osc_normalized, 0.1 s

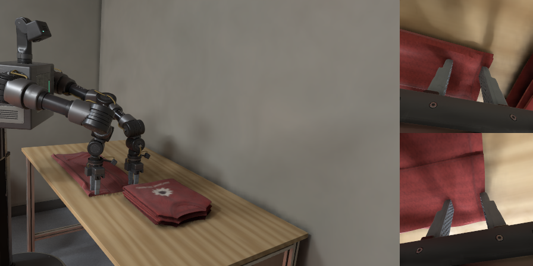R 395 -142 17, 0 -1 -100, 50 -87 1, 44. L 565 -48 17, 0 0 -100, 50 -87 0, 44. Base. Camera 608 -1689 665, 16 96 -22, 99 -14 10

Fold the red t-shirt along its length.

[-0.004, 0.009, 0.000, 0.000, 0.000, 0.000, 0.25, -0.004, 0.004, 0.001, 0.000, 0.000, 0.000, 0.25, 0.000, 0.000, 0.000]
